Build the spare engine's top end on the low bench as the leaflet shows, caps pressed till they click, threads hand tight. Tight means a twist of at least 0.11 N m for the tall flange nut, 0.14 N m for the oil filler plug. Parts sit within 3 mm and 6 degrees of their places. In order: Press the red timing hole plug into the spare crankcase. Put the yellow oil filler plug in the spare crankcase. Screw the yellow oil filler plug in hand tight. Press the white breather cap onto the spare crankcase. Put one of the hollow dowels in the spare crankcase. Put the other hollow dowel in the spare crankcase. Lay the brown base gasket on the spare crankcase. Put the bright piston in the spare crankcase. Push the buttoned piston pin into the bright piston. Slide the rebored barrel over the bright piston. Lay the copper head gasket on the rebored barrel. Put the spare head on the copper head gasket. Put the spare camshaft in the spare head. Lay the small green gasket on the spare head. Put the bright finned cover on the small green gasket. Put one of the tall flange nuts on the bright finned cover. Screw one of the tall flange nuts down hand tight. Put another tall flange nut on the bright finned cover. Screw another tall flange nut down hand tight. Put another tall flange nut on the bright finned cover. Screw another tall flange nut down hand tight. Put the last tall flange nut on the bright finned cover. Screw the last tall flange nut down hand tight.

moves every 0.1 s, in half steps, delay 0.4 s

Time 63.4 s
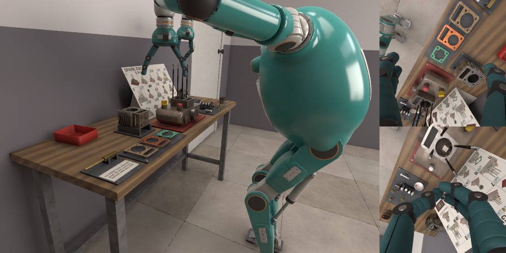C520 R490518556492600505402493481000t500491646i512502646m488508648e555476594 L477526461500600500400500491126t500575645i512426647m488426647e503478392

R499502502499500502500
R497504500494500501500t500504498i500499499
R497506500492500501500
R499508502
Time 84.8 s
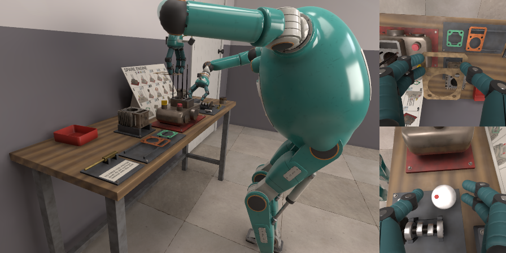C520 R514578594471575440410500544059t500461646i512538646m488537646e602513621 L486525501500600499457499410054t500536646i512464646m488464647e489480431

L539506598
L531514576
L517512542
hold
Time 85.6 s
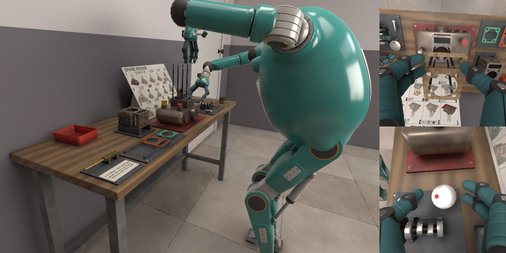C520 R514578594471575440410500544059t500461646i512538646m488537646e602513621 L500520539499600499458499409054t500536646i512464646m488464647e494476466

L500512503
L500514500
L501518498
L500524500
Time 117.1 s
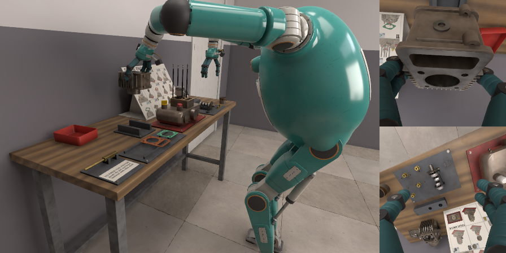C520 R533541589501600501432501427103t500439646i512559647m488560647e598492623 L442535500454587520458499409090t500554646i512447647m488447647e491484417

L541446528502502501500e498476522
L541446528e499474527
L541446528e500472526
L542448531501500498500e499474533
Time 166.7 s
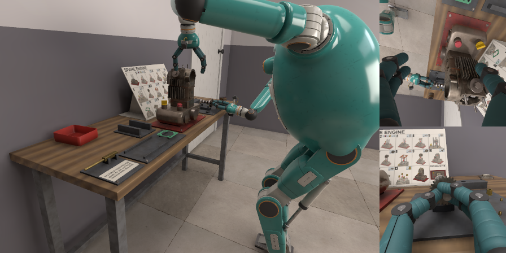C520 R542583594413487548548499588000t500492644i512500643m488514647e638540601 L500526502507597524404500527103t500561646i512440647m488440647e500476414

R495450429499502502500e487522484
R495452427499502502500e484530479
R496454425499502502500i500493497m500469483e479534475
R495454427499502502500e475536470
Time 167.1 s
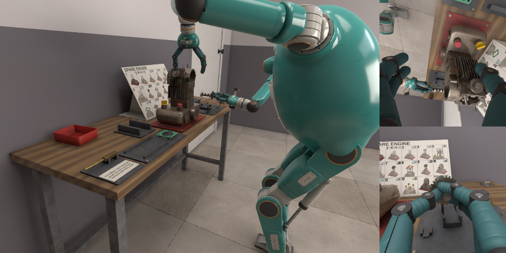C520 R541571588413488548549500587000t500492644i512500643m488514647e638538602 L500526502507597524404500526103t500561646i512440647m488440647e500476414

R495454427499502502500e472538465
R495454427499502502500e469542459
R496454425497502500500e464544453
R495454427e460542445
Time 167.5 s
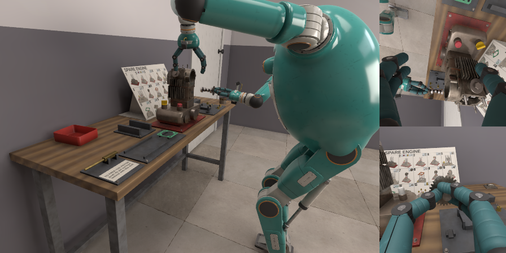C520 R540559570414489551551501586000t500492644i512500644m488514647e634545597 L500526502507597524404500527103t500561646i512440647m488440647e500476414

R492454424499502502500e454542440
R486460425e449540433
R482466424500502500500e460544419
R474470427e468542412 L500500500
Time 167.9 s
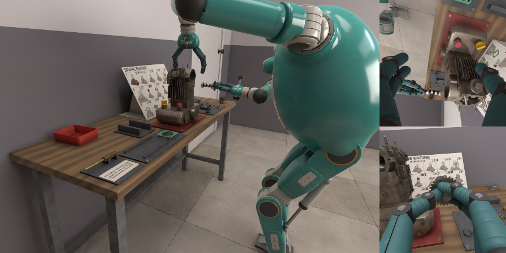C520 R540550555415491552552503585000t500492644i512500644m488514647e626555587 L500526502507597524404500526103t500561646i512440647m488440647e500476414

R470476432t500526484i500494497m500468482e463528421
R471480438e458516438
R473482447e459508449
R476490460e469504462
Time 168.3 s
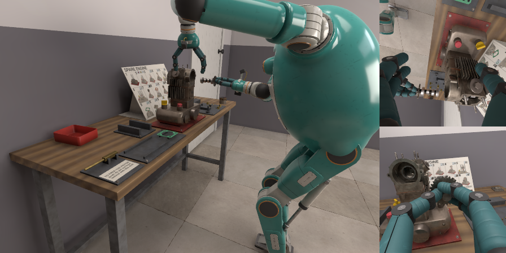C520 R536541539416491554554503584000t500492644i512500644m488514647e618564570 L500526502507597524404500526103t500561646i512440647m488440647e500476414

R477494474e476500476
R483498486e484498487
hold
hold
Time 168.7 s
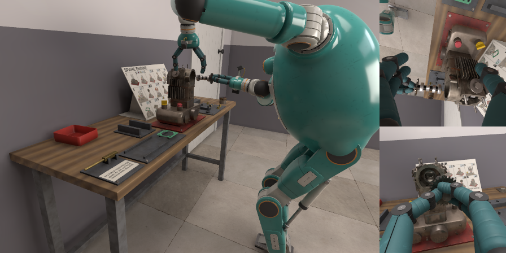C520 R530538526416491554554503584000t500492644i512500644m488514647e609566558 L500527502507597524404500526103t500561646i512440647m488440647e500476414

hold
R500500500500500503500i500495498m500468481
R497500500
R482500509505502504500
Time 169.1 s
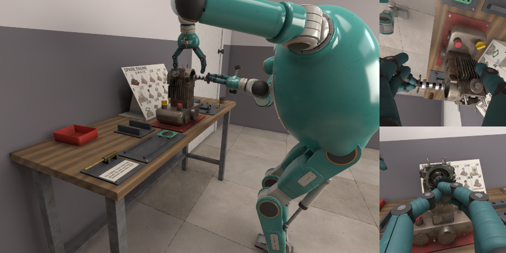C520 R528537524416491554554503584000t500492644i512500644m488514647e607566556 L500526502507597524404500526103t500561646i512440647m488440647e500476414

R465500518506504505500m500469482
R459502519
R467500515
R477498510m500468481
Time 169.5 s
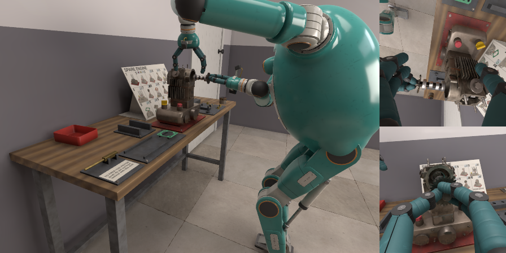C520 R527537524416490554554504584000t500492644i512501644m488514646e607566556 L500526502507597524404500527103t500561646i512440647m488440647e500476414

R484498507e487492510
R487500507
R485500509
R485500509t500525485m500469483
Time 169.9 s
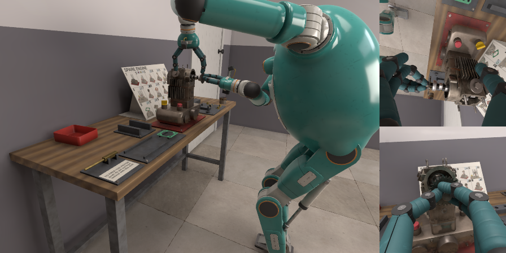C520 R520538527418487555555503583000t500493644i512501644m488514646e604565557 L500526502507597524404500526103t500561646i512440647m488440647e500476414

hold
R488502508
Rt500525484i500485490m500473489
R491502508
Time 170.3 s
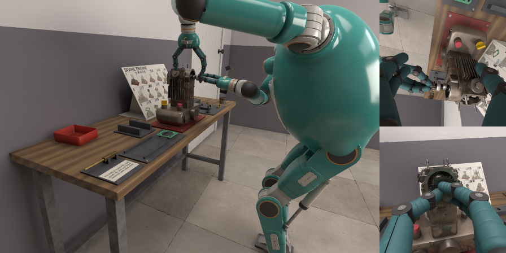C520 R518537528417487555555503583000t500493643i512501644m488514646e603564558 L500526502507597524404500526103t500561646i512440647m488440647e500476414

R502502501
R515500494
R527498489i500488493m500472487
R537498483
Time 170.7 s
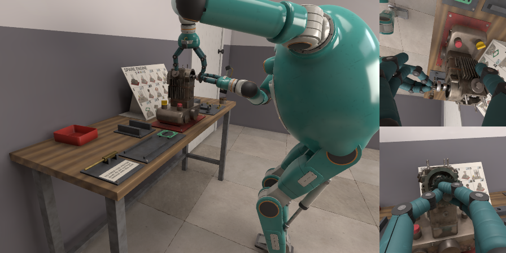C520 R518538528417488555555503583000t500494643i512501643m488515646e603564558 L500526502507597524404500526103t500561646i512440647m488440647e500476414

R537498483i500491495m500469484
R531500484e509506495
R518500491
R505500497t500520487i500488494m500477489
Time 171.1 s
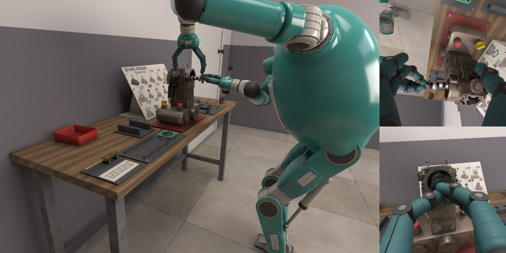C520 R522538527418487555555503583000t500495643i512498642m488517648e604565557 L500526502507597524404500527103t500561646i512440647m488440647e500476414

Ri500486493m500486493
Rt500493505i500505504m500505504
Rt500494506m500502504
Ri500504504
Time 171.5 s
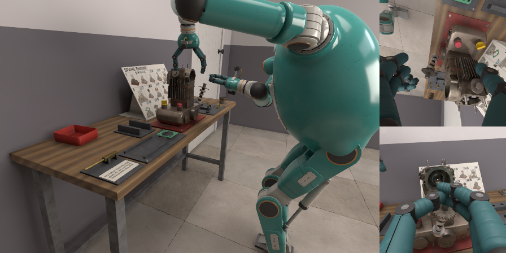C520 R527537524418487555555503583000t500501640i512500642m488502642e607566556 L500526502507597524404500526103t500561646i512440647m488440647e500476414

R500500500t500505498i500496499m500494498
Rt500513493i500490496m500488494
Rt500503498i500498499m500495498
Rt500499500i500501501m500498500
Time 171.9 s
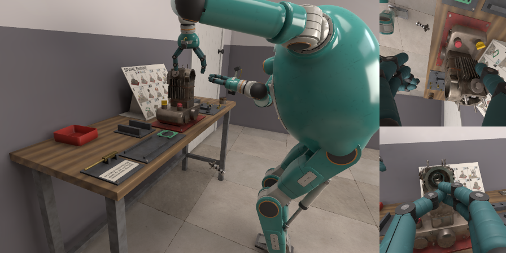C520 R527538524418487555555503583000t500497644i512502645m488506646e607566556 L500526502507597524404500526103t500561646i512440647m488440647e500476414

Rt500497500i500503501m500500501
Rt500498500i500503501m500500499
hold
Rm500499499
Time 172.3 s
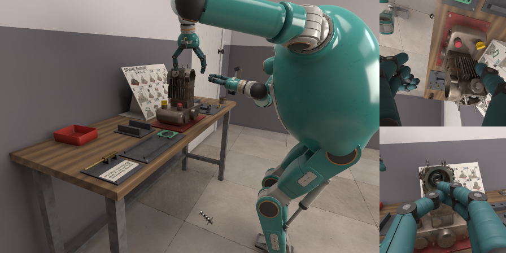C520 R527538524418487555555503583000t500498644i512501645m488504646e607566556 L500526502507597524404500526103t500561646i512440647m488440647e500476414

hold
Rt500499500i500503501
hold
hold
